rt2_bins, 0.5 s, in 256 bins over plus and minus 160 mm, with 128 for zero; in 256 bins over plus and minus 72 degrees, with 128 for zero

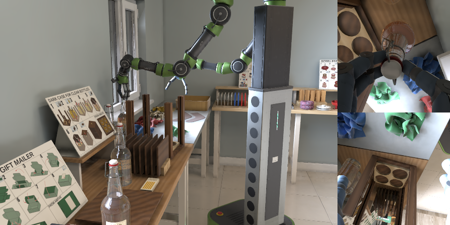R 537 236 1084, -19 37 -91, -56 -80 -21, 126, tips 0 -75 145, 12 74 146, -12 74 146. L 503 665 1078, -8 -2 -100, 98 20 -8, 16, tips 0 17 144, 12 -16 146, -12 -16 146. Base. Camera -1381 1468 1414, 84 -51 -21, -52 -85 -1

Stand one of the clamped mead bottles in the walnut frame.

0 128 128 128 128 128 128 0 128 128 128 128 128 128 128 128 128 128 128 132 128 128 128 253 128 128 128 128 128 128 128 128 128 128 128 128
